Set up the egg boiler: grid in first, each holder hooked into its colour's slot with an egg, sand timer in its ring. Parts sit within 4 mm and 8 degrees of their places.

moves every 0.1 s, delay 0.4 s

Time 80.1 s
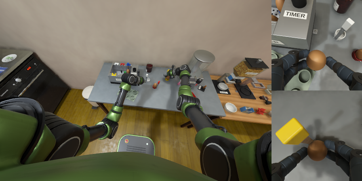C559 R590690409506590544599500487030t500476645i512522646m488524647e578626301 L510665378506583556599500490030t500524645i512478647m488476647e458652275

L530522541500514499500
L519538526501509499500
L509548513501505499500
L502547504
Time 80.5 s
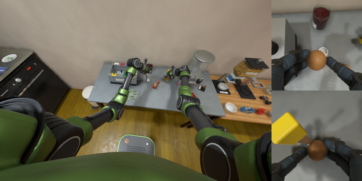C559 R590691409506590544599500487030t500476645i512522646m488524647e578626301 L526657399518583552594500467030t500525645i512478646m488477646e468639300

L499537500
L499521499500500500500
hold
hold
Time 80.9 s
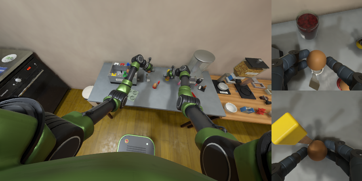C559 R590691409506590544599500487030t500476645i512522646m488524647e578626300 L535668411526583550589500455030t500525645i512478646m488477646e472628311

L499499498
hold
Rt500507499i500494498m500492498
Rt500502499i500498499m500497499
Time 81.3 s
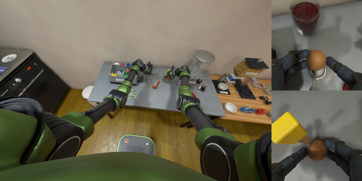C559 R590691409506590544599500487030t500476645i512522646m488524647e578626301 L535678411526583549589500454030t500525645i512478646m488477646e472628311

Rt500499500i500501500m500501500
Rt500498500i500502500m500502500
Rt500497500i500504500m500504500
Rt500496500i500505500m500505500
R499499499t500494500i500508500m500506500
Ri500506500
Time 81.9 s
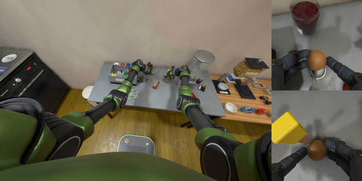C559 R590691409506590544599500487032t500474645i512523646m488524647e578626301 L535678411526583549589500454030t500525645i512478646m488477646e472628311

hold
hold
R499497499 L499500498
R499490499 L498504493
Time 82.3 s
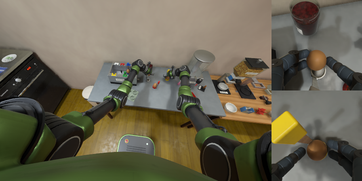C559 R590692409506590544599500487043t500469645i512529646m488530647e578626301 L535678411526583549589500454030t500525645i512478646m488477646e472628311

R499482498t500504500i500496500m500496500 L498510487501500500500
R497475495502496500500t500512500i500488500m500488500 L498515481
R494472492504491500500t500506500i500495500m500495500 L498517480
R489472488506485500500t500504499i500497499m500496499 L498519485
R486474487508480500500t500502500i500497500m500497500 L499520492
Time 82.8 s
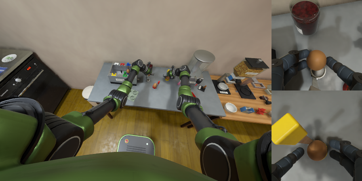C559 R590691409506590544599500487047t500467645i512532646m488531647e578626301 L535678411526583549589500454030t500525645i512478646m488477646e472629310

R486479487508481500500i500498500m500497500 L499517497
R490484490507485500500t500506499i500495499m500495499 L499514499
R494491493504491501500t500502500i500498500m500497500 L499509499
Rt500502500 L499506499
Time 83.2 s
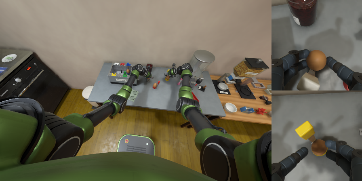C559 R588682407502588548600500497032t500475645i512525646m488524647e577629297 L535685405526583550589500454030t500525645i512478646m488477646e471634305

Rt500504499i500496499m500496499
Rt500500501i500500501m500499500
Rt500504499i500497499m500497499
Rt500498501i500500501m500502501
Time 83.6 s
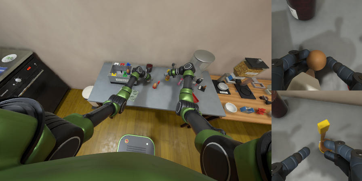C559 R584676404492583555599499516024t500479645i512521646m488520646e577632294 L534690404526583550589500454030t500525645i512478646m488477646e471634305

hold
Rm500502501 Lt500492498i500506498m500507498
Lt500497500i500502500m500502500
Lt500501500i500499500m500499500
Lt500502500i500498500m500498500
Lt500503500i500497500m500497500
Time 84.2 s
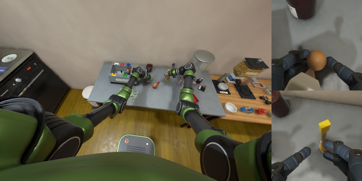C559 R584676404490583555599500517022t500480645i512520646m488519646e578632294 L534691404526583550589500454030t500525645i512478646m488477646e471634305

Lt500504500i500496500m500496500
Lt500507500i500492500m500494500
Lt500504500
hold
hold
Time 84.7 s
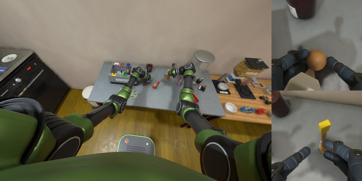C559 R584676404490583555599500517023t500479645i512520647m488520647e578632294 L534691404526583550589500454035t500527645i512476646m488475647e471634305

L500497499
L500489499
R498498499 L499477499
R491495498501498500500 L496459499
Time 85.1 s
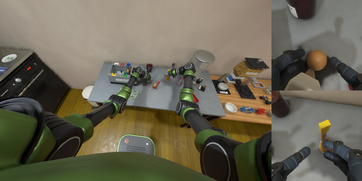C559 R584675404490583555599500517023t500479645i512520647m488520647e578632294 L534691404526583550589500454046t500532645i512469646m488469647e471634305

R482491498502495500500 L491445499501501500500
R467486496504490500500 L482434500501503500500
R453481495506486501500 L471431500501505499500t500496500i500504500m500504500
R440480494507482502500 L458433501502507498500t500489500i500512500m500511500
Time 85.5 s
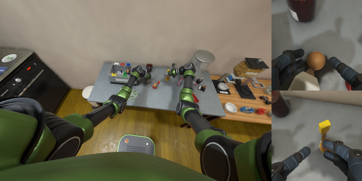C559 R584675404490583555598500517023t500479645i512520647m488520647e578632294 L535687404526583550589500454046t500532645i512468646m488469647e471634305

R434481494507480503500 L449439501503508498500t500497500i500503500m500503500
R430485494508479504500 L442447502503509498500t500498500i500502500m500502500
R430490494508479505500 L441454502503510498500t500498500i500502500m500502500
R433495494507479505500 L450464502502509498500t500493499i500506499m500506499
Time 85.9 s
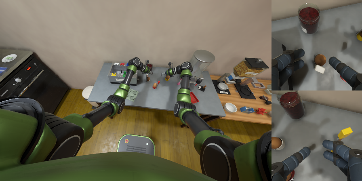C559 R571670403483580557596499530023t500479645i512520647m488520647e574634293 L528664405528582550587500451043t500531645i512470646m488470647e468635305

R440500494506481505500 L463474501502506499500t500497500i500503500m500503500
R455507495505486504500 L479485500t500499500m500502500
R470514496503491503500 L491493499500502500500t500494498i500505499m500505499
R485519497 L498498499500501500500t500499500i500501500m500501500
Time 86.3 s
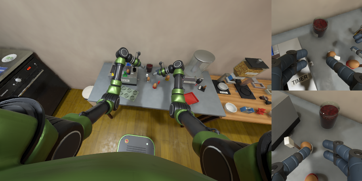C559 R547666401464573558585500553023t500479645i512520647m488520647e568635293 L509645406536579550581500441033t500525645i512475647m488475647e460634308

R494520498 Lt500494499i500505499m500505499
R499514499500499500500 Lt500501501i500501500m500501500
Lt500495499i500504499m500505499
Lt500503501i500499501m500499501
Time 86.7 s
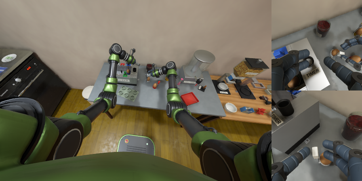C559 R531669400452569555575500566023t500479645i512520647m488520647e563635295 L501640406539578549578500438023t500520644i512479646m488480646e456633311

hold
hold
hold
Lm500499500
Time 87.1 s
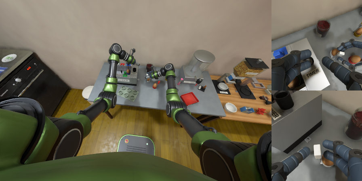C559 R530673400451568554574500567023t500479645i512520647m488520647e562634295 L501640406539578549578500438018t500518644i512482646m488483646e456632311

R501499499 L501499498
hold
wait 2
R501499498500499500500
Rt500504500i500496500m500496500
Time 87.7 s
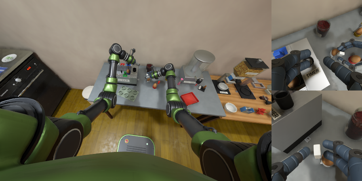C559 R530673400451568554574500567023t500479645i512520647m488520647e563634295 L501640406539578549578500438023t500521645i512481647m488481647e456632311

R502499498t500505500i500495500m500495500
Ri500495500m500495500
Rt500505500i500495500m500495500
Rt500505500i500495500m500495500
Rt500505500i500495500m500495500
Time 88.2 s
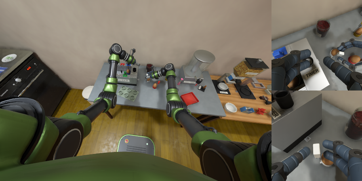C559 R531673400451568554574500568022t500480645i512519647m488519647e563634295 L502640406539578549578500438023t500521645i512481647m488480647e456632311

Rt500499500i500497500m500494500
Rt500505498i500496498m500496498
Rt500510495i500493496m500493496
Rt500516493i500490495m500491495
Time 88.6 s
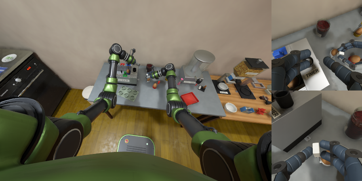C559 R531673400451568554574500568010t500486645i512513647m488513647e563634295 L502640406539578549578500438023t500521645i512481647m488480647e456632311

R499498499t500514494
R500491498m500490496
R501484498501501500500
R507481496501506500500
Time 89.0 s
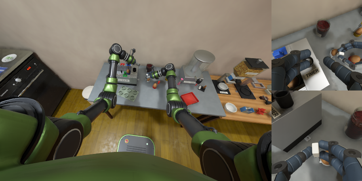C559 R531673400451569554574500568008t500486645i512511646m488511647e563634295 L502640406539578549578500438023t500521645i512481647m488480647e456632311

R514482493500513500500
R524481489500521500500
R532478486501528499500
R538475483501534499500
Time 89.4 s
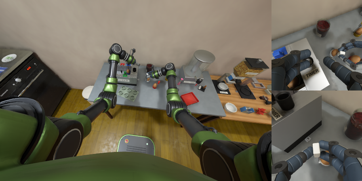C559 R531671400451568554574500567007t500488645i512512646m488512646e563634295 L502640406539578549578500438023t500521645i512481647m488480647e456632311

R541473482501537499500
R542472482501539499500
R543472482501539499500
R543472483501539499500
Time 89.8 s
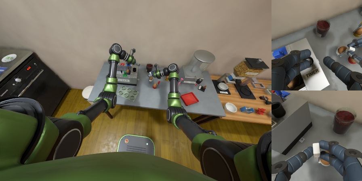C559 R539665397465569564587499549007t500488645i512512646m488512646e563641285 L502640406539578549578500438023t500521645i512481647m488480647e456632311

R542472483500539499500
R542472484500539499500
R542472484500539499500
R543472485500540499500
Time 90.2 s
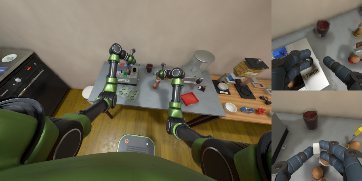C559 R555655391498569573600498505007t500488645i512512646m488512646e562649272 L502640406539578549578500438023t500521645i512481647m488480647e456632311

R543472485500540499500
R543472486500539499500
R544472486499539498500
R544472486499540498500
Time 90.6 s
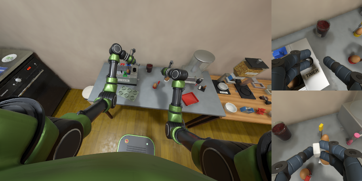C559 R571646386533569565591497458007t500488645i512512646m488512646e560651268 L502640406539578549578500438023t500521645i512481647m488480647e456632311

R544473486499540499500
R544473486499540499500
R544473486498539499500
R541475487498536499500
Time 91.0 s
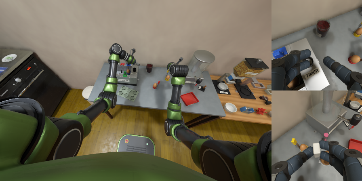C559 R588636380560568542561496421007t500488645i512512646m488512646e560648273 L502640406539578549578500438023t500521645i512481647m488480647e456632311

R536478489498531500500
R528483491499524500500
R520487493499517500500
R511492495
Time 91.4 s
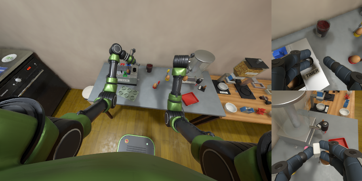C559 R604627374573568508516495401007t500488645i512512646m488512646e561642285 L502640406539578549578500438023t500521645i512481647m488480647e456632311

hold
R501498499500501499500
hold
R499499499
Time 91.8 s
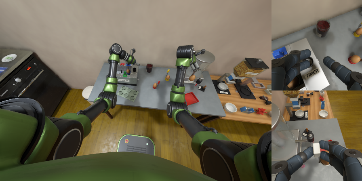C559 R615620371571568484484493402007t500488645i512512646m488512646e564634295 L502640406539578549578500438023t500521645i512481647m488480647e456632311

hold
B501503500
B502509500
B503516500
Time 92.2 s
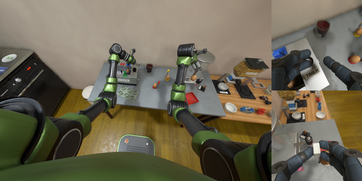C559 R616619370571568481480493402007t500488645i512512646m488512646e564633296 L502640406539578549578500438023t500521645i512481647m488480647e456632311

B505522500
R496498500500500500500 L496499500 B507528500
R497498500 B508533500
B508538500
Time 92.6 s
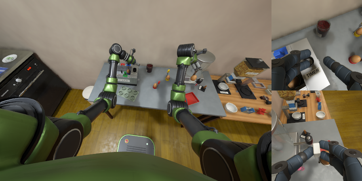C558 R615620370571568481480493402007t500488645i512512646m488512646e563634296 L501640406539578549578500438023t500521645i512481647m488480647e454632311

B510544500
B511549500
B512553500
B513557500
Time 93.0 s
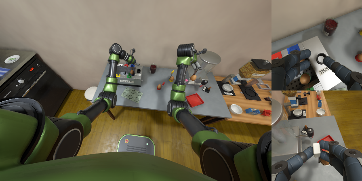C559 R616620370571568481481493402007t500488645i512512646m488512646e564633296 L501640406539578549578500438023t500521645i512481647m488480647e455632311

B514560500
B514563500
B514566500
B515568500
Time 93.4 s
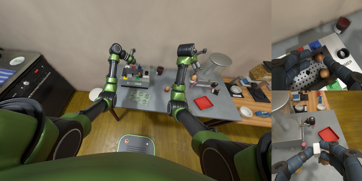C559 R616620370571568481480493402007t500488645i512512646m488512646e561633297 L501640406539578549578500438023t500521645i512481647m488480647e452632312

B516569500
B516570500
B516571500
B516571500
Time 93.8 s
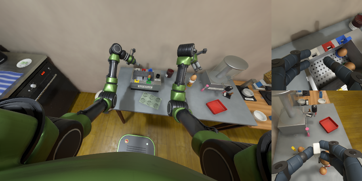C559 R616620370571568481481493402007t500488645i512512646m488512646e564633296 L502640406539578549578500438023t500521645i512481647m488480647e455632311

B516569500
B515568500
B515566500
B514563500
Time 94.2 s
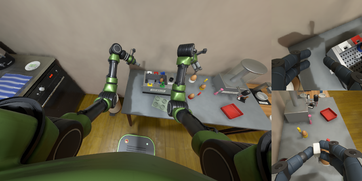C559 R616620370571568481480493402007t500488645i512512646m488512646e564633296 L502640406539578549578500438023t500521645i512481647m488480647e456632311

B514560500
B513557500
B512553500
B511548500
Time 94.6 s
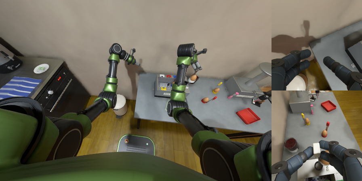C559 R616619370571568481480493402007t500488645i512512646m488512646e565633296 L502640406539578549578500438023t500521645i512481647m488480647e456632311

B510543500
B508538500
B507533500
B506528500
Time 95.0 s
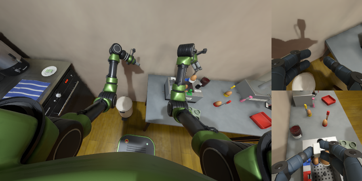C559 R616619370571568481480493402007t500488645i512512646m488512646e562633296 L502640406539578549578500438023t500521645i512481647m488480647e453632312

B505522500
B504515500
B502508500
hold
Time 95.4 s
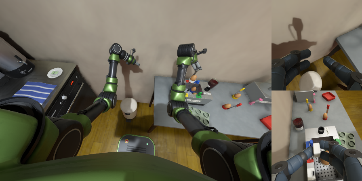C559 R616619370571568481480493402007t500488645i512512646m488512646e565633295 L502640406539578549578500438023t500521645i512481647m488480647e456632311

hold
hold
hold
hold
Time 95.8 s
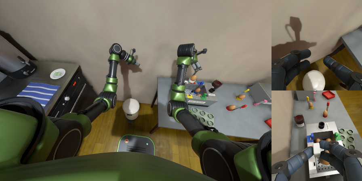C559 R616619370571568481480493402007t500488645i512512646m488512646e565633295 L502640406539578549578500438023t500521645i512481647m488480647e457632311

hold
hold
hold
hold
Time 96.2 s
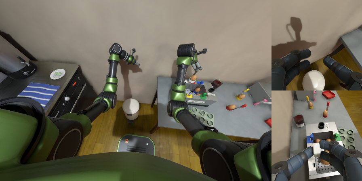C559 R616619370571568481480493402007t500488645i512512646m488512646e564633296 L502640406539578549578500438023t500521645i512481647m488480647e455632311

hold
hold
R499509499
R498520498501499500500
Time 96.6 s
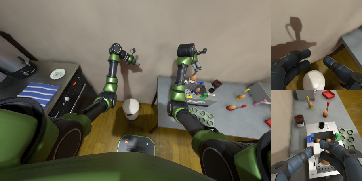C559 R616619370571568481480493402007t500488645i512512646m488512646e564633296 L502640406539578549578500438023t500521645i512481647m488480647e456632311

R497530498501498500500
R497533498502498500500
R497535498502498500500
R497537498502498500500
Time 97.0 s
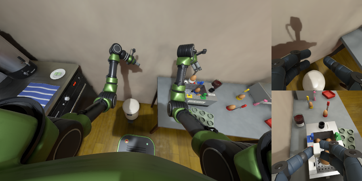C559 R616621370571568481480493402007t500488645i512512646m488512646e564634295 L502640406539578549578500438023t500521645i512481647m488480647e456632311

R498537498
R499536500
R500535502t500511495m500489495
R500534504
